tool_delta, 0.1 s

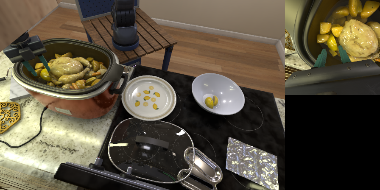R -385 451 428, 7 99 -7, 83 -2 56, 40. Camera 629, 3 82 58, 100 -4 0

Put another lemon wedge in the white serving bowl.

R500498506491507501500
